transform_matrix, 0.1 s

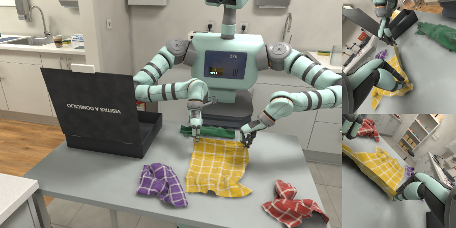R 417 -80 67, 2 7 -100, 100 -1 2, 0, tips 9 36 105, 14 42 105, 5 39 53. L 420 107 66, -4 0 -100, -26 97 1, 0, tips 11 -31 105, 15 -42 105, 5 -38 53. Base. Camera 1310 -8 598, -89 -18 -43, -20 98 1
right matrix: 0.004 1.000 0.024 0.417 0.998 -0.005 0.069 -0.080 0.069 0.024 -0.997 0.067; gripper: 0.000; thumb: 0.009 0.036 0.105; index: 0.014 0.042 0.105; middle: 0.005 0.039 0.053
left matrix: -0.966 -0.256 -0.036 0.420 -0.257 0.967 -0.002 0.107 0.036 0.007 -0.999 0.066; gripper: 0.000; thumb: 0.011 -0.031 0.105; index: 0.015 -0.042 0.105; middle: 0.005 -0.038 0.053
base: 0.000 0.000 0.000

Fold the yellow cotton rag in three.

right matrix: 0.012 0.996 -0.086 0.425 0.998 -0.005 0.070 -0.080 0.069 -0.087 -0.994 0.072; thumb: 0.014 0.053 0.100; index: 0.016 0.028 0.100; middle: 0.005 0.038 0.053
left matrix: -0.961 -0.255 -0.110 0.427 -0.256 0.967 -0.003 0.107 0.107 0.025 -0.994 0.071; thumb: 0.014 -0.049 0.099; index: 0.018 -0.027 0.098; middle: 0.005 -0.037 0.053
